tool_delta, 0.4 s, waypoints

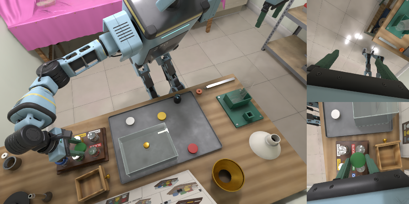R -351 637 191, 31 94 15, 44 0 -90, 44. L 500 488 735, 0 100 0, -83 0 -55, 110. Base. Camera 769, -6 85 53, 100 8 0

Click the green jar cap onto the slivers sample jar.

R458497509500499500486
